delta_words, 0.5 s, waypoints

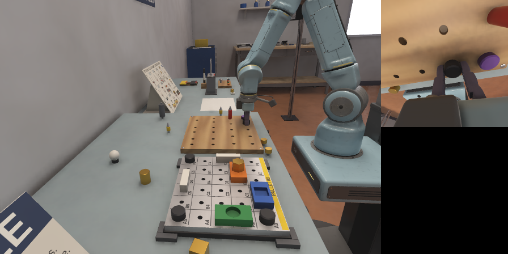R 209 345 861, -1 100 0, 12 0 99, 28. Base. Camera 359, -2 38 92, 100 5 0

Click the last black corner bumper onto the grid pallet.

R up 15 near 1 close 10 B500500500
